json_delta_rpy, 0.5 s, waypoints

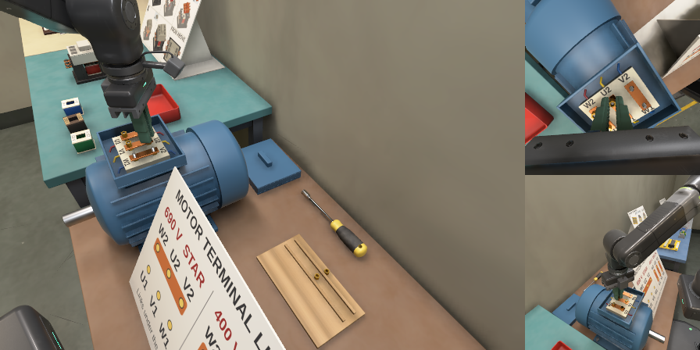R 469 227 256, 0 0 -100, -74 -68 0, 9. Base. Camera 270 -278 629, 52 49 -70, 69 -72 1

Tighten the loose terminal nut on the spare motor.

{"arm": {"position": {"x": -0.2, "y": -0.2, "z": -0.8}, "rotation": {"roll": -0.1, "pitch": 0.0, "yaw": -63.7}, "grip": 0.00}, "base": {"forward": -0.1, "left": 0.0, "turn_left": 0.0}}
